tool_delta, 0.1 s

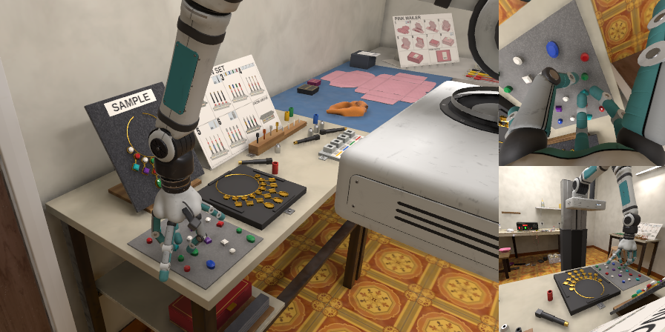R -149 586 728, 0 100 0, -90 0 44, 26, tips 0 -21 147, 113 -37 129, 12 17 146, -12 17 146, -113 -37 129. Base. Camera 1371, 0 47 88, 100 0 0

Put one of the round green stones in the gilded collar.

R504500505501501500500i500499500m500500500r500500500l500499500 B500500500
